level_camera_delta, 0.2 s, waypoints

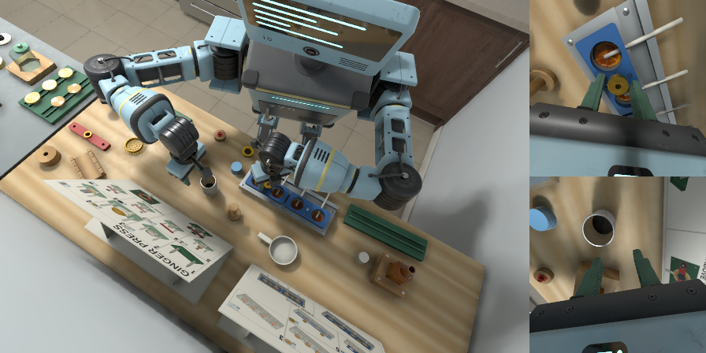R -159 784 383, 0 100 0, -50 0 -87, 46. L 77 831 383, 0 100 0, 93 0 36, 38. Base. Camera 888, 7 89 44, 100 -8 0

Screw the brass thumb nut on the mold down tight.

R500501500499500499500 L500500500500467500465 B499500500
